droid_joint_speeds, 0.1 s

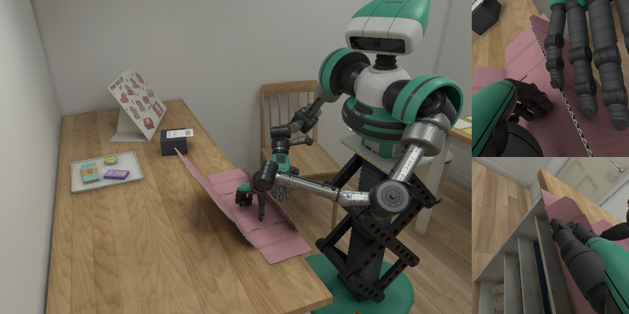R joints 12 35 -33 125 49 -60 -18, 372 -18 865, 10 19 -98, 44 87 21, 29, tips 55 104 74, 27 143 97, 4 153 102, -18 145 97, -42 127 77. L joints 49 24 -45 83 73 -76 -51, 506 34 866, 2 0 -100, -5 100 -1, 76, tips 14 0 124, 21 -93 125, 5 -90 125, -13 -93 122, -28 -93 108. Torso joints 280. Base. Camera 908 962 1605, -30 -83 -47, -93 36 -2

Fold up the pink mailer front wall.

[0.01, 0.00, 0.00, -0.03, 0.02, 0.01, -0.02, 0.70, 0.000, 0.000, 0.000, 0.000, 0.000, 0.000, 0.000, 0.000, 0.000, 0.000, 0.000, 0.000, 0.005, -0.005, 0.010, 0.00, 0.00, 0.00, -0.01, 0.00, 0.00, -0.01, 0.24, 0.000, 0.000, 0.000, 0.000, 0.000, 0.000, 0.000, 0.000, 0.000, 0.000, 0.000, 0.000, 0.000, 0.000, 0.000, 0.000, 0.000, 0.000, 0.00]
